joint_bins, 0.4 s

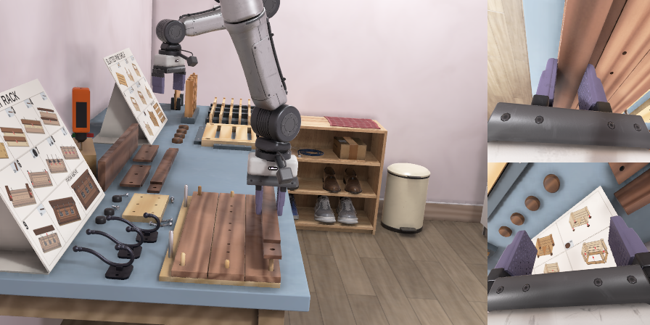R joints -41 34 -14 125 15 -76 60, 130 -290 179, 0 0 -100, 50 87 0, 94. L joints -29 62 -82 80 -56 -26 48, -166 483 67, 0 -1 -100, 100 0 0, 29. Torso joints 760. Base. Camera -96 1657 462, -1 -97 -25, -100 0 6

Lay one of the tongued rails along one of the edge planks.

128 128 128 128 128 128 128 255 128 127 128 126 126 129 130 0 128 128 128 128
